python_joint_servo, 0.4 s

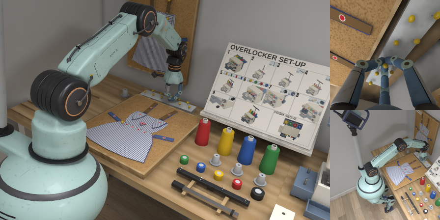R joints 1 51 66 0 55 0, 615 -14 21, -1 0 -100, 100 -3 -1, 0, tips 0 -6 144, 7 3 145, -6 3 144. Torso joints 262. Base. Camera -525 -574 668, 78 40 -49, 50 -86 9
arm.servo_j([0.023, 0.889, 1.148, 0.006, 0.962, 0.004])
arm.gripper.move(0.000)
arm.move_thumb(0.000, -0.006, 0.144)
arm.move_index(0.007, 0.003, 0.145)
arm.move_middle(-0.006, 0.003, 0.144)
torso.move(0.262)
base.move(0.000, 0.000, 0.000)

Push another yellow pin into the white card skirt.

arm.servo_j([0.024, 0.901, 1.147, 0.006, 0.951, 0.002])
arm.move_thumb(0.000, -0.002, 0.142)
arm.move_index(-0.001, 0.000, 0.141)
arm.move_middle(0.002, 0.001, 0.140)
